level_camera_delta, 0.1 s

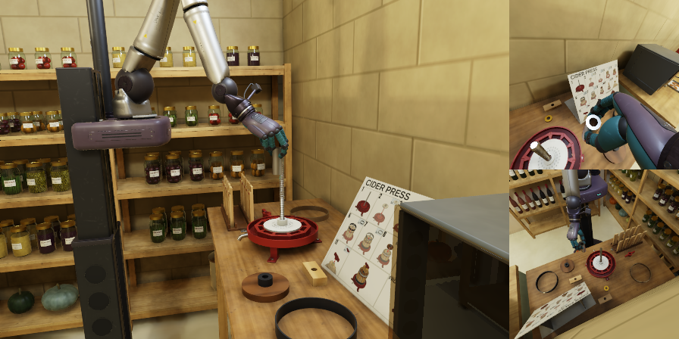R 61 169 1070, 26 92 29, 74 0 -68, 22, tips 15 28 124, 24 64 126, 7 66 125, -11 43 56, -22 41 51. Base. Camera 515, -1 20 98, 100 3 0

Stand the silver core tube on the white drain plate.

R513474567501490500485t501514496i499493498m500494498r500500500l500500500
